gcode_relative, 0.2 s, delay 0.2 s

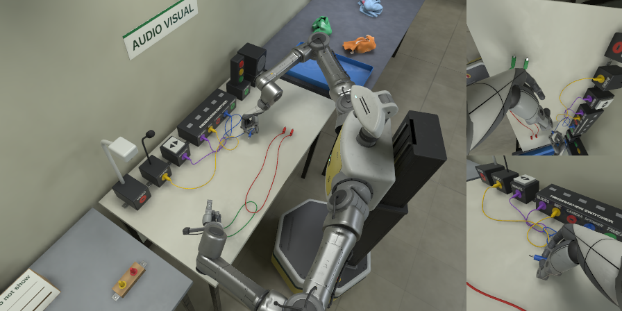R 500 -204 64, -17 43 -88, 97 -6 -22, 0, tips 18 41 122, 19 61 123, 7 49 68, -12 47 60. L 562 273 158, 30 -95 -8, 3 -7 100, 11, tips 17 -31 122, 18 -71 123, 7 -47 80, -11 -44 71. Base. Camera 335 800 1206, 15 -59 -79, -97 -25 0

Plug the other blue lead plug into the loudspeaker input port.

T1 G91 G1 X-4.0 Y-33.2 Z1.1 A-1.3 B1.2 C-7.6 S0.0
T2 G91 G1 X0.0 Y0.0 Z0.0 A0.0 B0.0 C0.0 S11.6
